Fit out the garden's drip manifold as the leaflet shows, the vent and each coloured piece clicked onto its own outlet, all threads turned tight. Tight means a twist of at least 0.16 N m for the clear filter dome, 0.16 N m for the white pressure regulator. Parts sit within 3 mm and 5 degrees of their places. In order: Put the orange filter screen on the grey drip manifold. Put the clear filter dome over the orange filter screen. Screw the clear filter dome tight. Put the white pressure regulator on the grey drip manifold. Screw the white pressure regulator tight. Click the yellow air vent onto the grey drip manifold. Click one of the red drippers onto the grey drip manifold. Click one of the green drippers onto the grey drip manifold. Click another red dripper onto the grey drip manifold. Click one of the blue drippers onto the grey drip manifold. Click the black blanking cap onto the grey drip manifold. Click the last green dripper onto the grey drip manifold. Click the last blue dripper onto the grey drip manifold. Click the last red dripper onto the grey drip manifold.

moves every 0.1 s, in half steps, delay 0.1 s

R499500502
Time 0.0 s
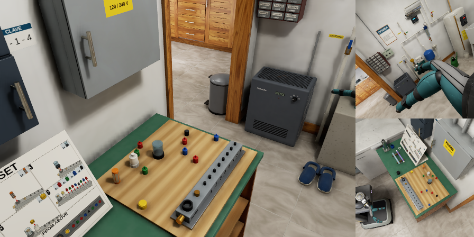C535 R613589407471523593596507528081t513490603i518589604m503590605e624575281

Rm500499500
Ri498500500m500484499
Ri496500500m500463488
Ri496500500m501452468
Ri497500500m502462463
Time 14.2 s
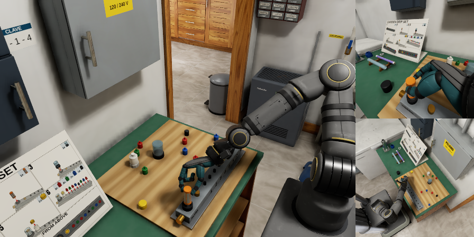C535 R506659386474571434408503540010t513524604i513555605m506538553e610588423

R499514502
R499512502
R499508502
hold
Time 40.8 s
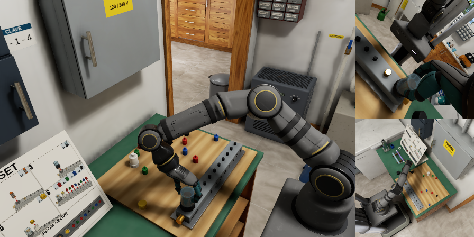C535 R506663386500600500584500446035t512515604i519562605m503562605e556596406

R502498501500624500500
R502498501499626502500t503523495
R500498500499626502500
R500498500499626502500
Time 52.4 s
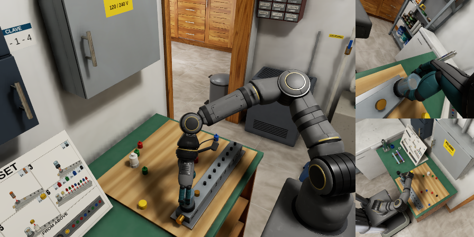C535 R506664386500600500466500406035t512515604i519562605m503562605e583597428

R500498500500628500500
R502498501500628500500
R502500501499614502500
R501500503501586503500
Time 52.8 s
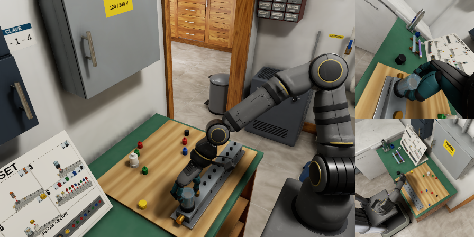C535 R506664385501600500408501461035t512515604i519563605m503562606e594578411

R501500503500560500500t504522494i498485496m501490497
R501500503500546500500
R502500501500544500500
R502496501500542500500e496492417
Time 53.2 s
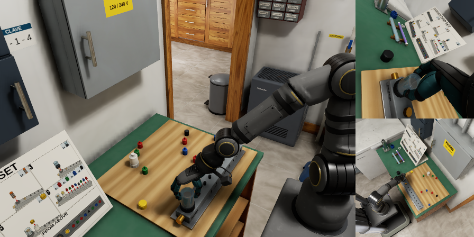C535 R506664386500600500400500500035t513515604i518563605m503562606e594568387

R500498500500552500500e493498407
R500498500501572498500
R500500500501592498500e480532327
R500498500503608499500e475560316
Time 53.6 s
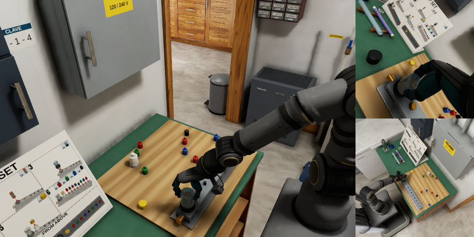C535 R506664386500600499407501538035t514516604i518563605m503562606e592568369

R500498500502620501500e467576343
R500498500502626501500
R500498500500628500500
R500498500500628500500
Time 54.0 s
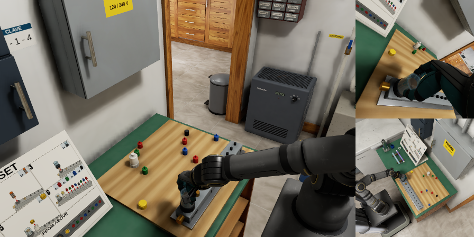C535 R506664386500600500459500591035t514515604i518563605m503562606e586580339

R501500503500628500500
R502500501500628500500
R500498500500628500500
R499498502498628499500
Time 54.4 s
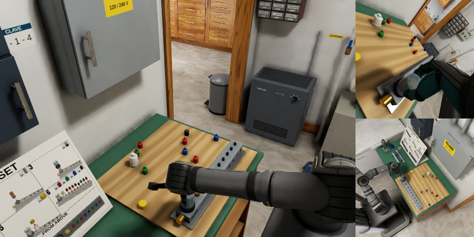C535 R506664386499600500540500592035t514515604i518563605m503562605e571596330

R499500502498628499500
R499498502498620499500
R501498503498612499500
R501498503498600499500t501522495
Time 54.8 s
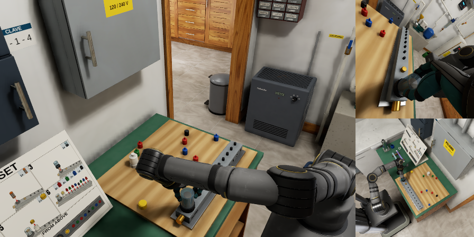C535 R506664386500600501594500535035t513515604i518563605m503562605e554605339

R501498503498588499500
R500498500498574499500
R500498500497562501500t507522495
R500498500497548501500
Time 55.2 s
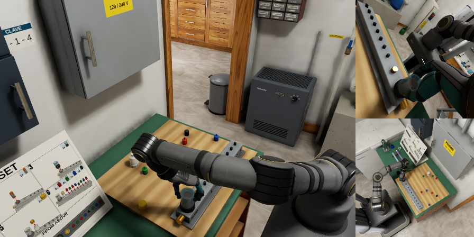C535 R506664386500600501598500481035t508515604i518562605m504562606e547608349

R500498500499534502500
R498498499500520500500t510523495i499487497m499490497
hold
Rt514523495
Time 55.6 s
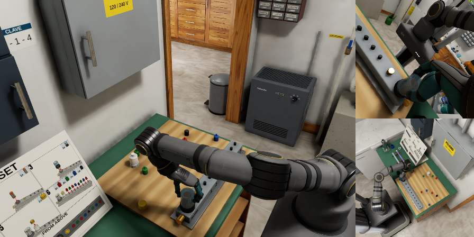C535 R506664386501600500593500462035t506515604i519561605m504563606e546607352

hold
hold
R500498500499514502500t515523494i498486497
R500498500499526502500
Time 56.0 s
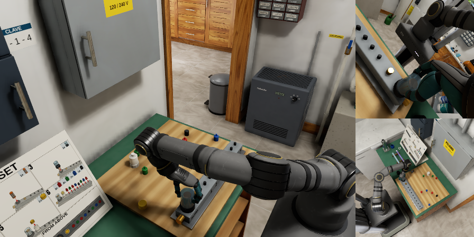C535 R506664386501600500592500462034t508515604i520562605m503562605e546607352

R501498503499524502500
R501498503t516523494i497485496
hold
hold
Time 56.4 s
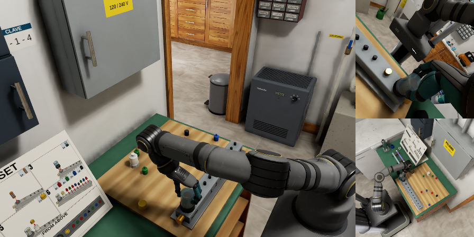C535 R506664385500600500588500452034t508515604i520562605m503561605e546607353

hold
hold
R502498505
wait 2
R502498505t512518496i498488497m500494498
Rt505506500i499496500m500498500
Rt500499500i500501500m500501500
Rt501499500i500502500m500501500
Rt502498500i500502500m500502500
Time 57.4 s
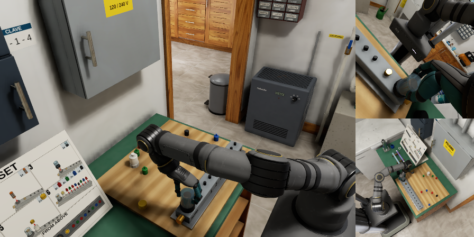C535 R506664386500600500588500452037t506514604i520563605m503563606e546607353

Rt502498500i500502500m500502500
Rt502495500i500505500m500505500
Rt503494500i499507500m501507499
Rt504496500i498505500
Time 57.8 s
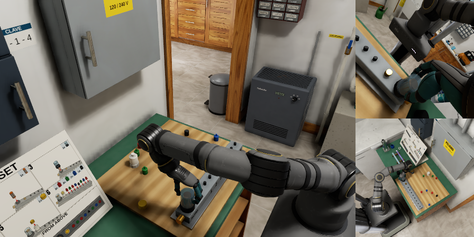C535 R506664386500600500587500451044t508510604i520566605m503567606e546606353

Rm500503500
Rt503500500
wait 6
R500500500
hold
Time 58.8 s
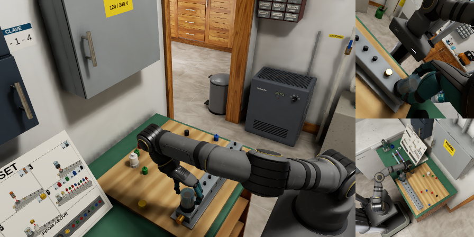C535 R506664386500600500587500451050t512508604i518570605m503571606e546606353

hold
hold
R503496519500482500500t500503501i500497500m500497500
R507492537500462500500t501507500i499497500m500498499
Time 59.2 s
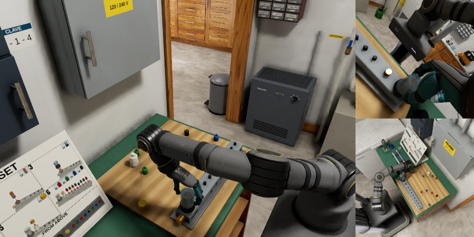C535 R506664386500600500587500451050t512508604i518570605m503571606e546607353

R511490560500438500500t500503500i500498500m500498500
R515486577500418500500t500506500i500496500m500498500
R515486588500404500500t500499500i500500499m500499500
R511484592500396500500i500501500
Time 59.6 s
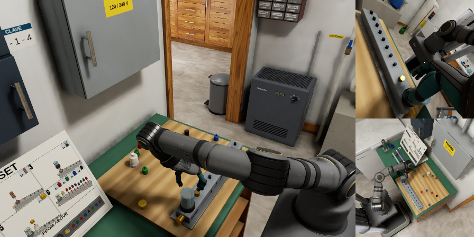C535 R508662397500600500600500491042t513513604i518566605m503568605e546606353

R503486591503394499500i500502500
R493488588503394499500
R480490583502394501500
R467492577502394501500
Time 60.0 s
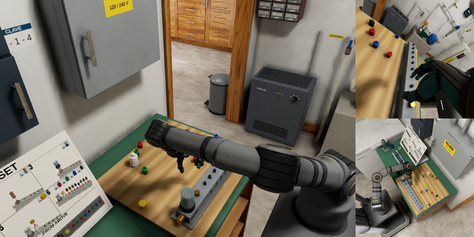C535 R508660414500600499583500556044t513511604i518568605m503568605e549601351

R455496570502392501500
R444500566502392501500e516470513
R431502561501394503500
R420504557501394503500
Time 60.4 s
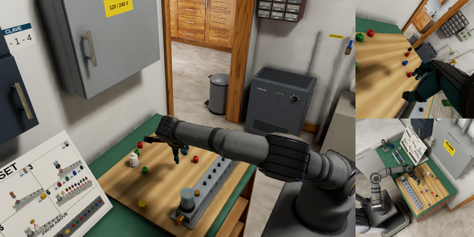C535 R499660427501600499529500596044t513511604i518568605m503568605e553595352

R407506551501394503500
R396508547499394502500
R387510542499396502500
R382508537499400504500
